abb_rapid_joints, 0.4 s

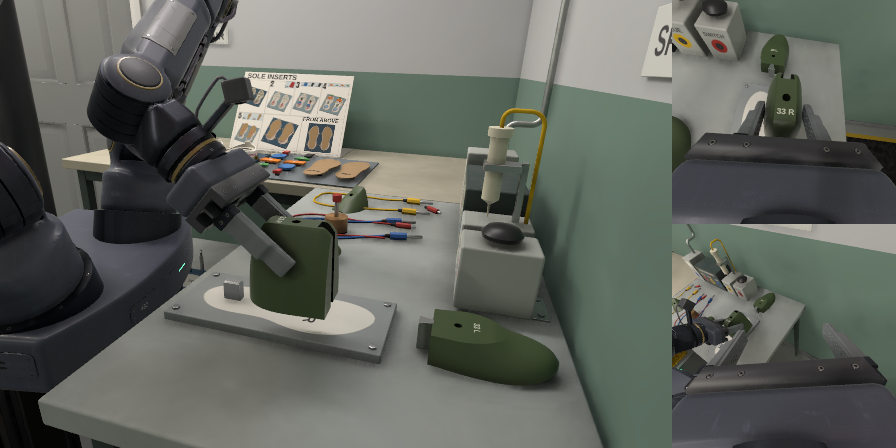R joints 30 -9 -29 84 43 83 91, 341 -488 326, 76 35 -54, 40 -92 -3, 110. L joints -48 54 24 91 92 -64 106, 427 -224 116, 76 -12 -64, -15 -99 0, 53. Torso joints 418. Camera 498 -640 301, -5 94 -34, 100 7 3
T_ROB_R: MoveAbsJ [29.6,-8.7,-29.5,84.4,43.1,83.4,90.9], vmax, fine, tool0;
T_ROB_R: g_MoveTo 110.0;
T_ROB_L: MoveAbsJ [-48.3,53.6,23.9,90.9,92.1,-63.5,106.0], vmax, fine, tool0;
T_ROB_L: g_MoveTo 53.4;
Set_torso [418.5];

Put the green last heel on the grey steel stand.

T_ROB_R: MoveAbsJ [29.6,-8.6,-29.5,84.4,43.1,83.4,90.9], vmax, fine, tool0;
T_ROB_L: MoveAbsJ [-49.0,42.1,26.9,112.2,91.9,-63.1,116.9], vmax, fine, tool0;
T_ROB_L: g_MoveTo 39.9;
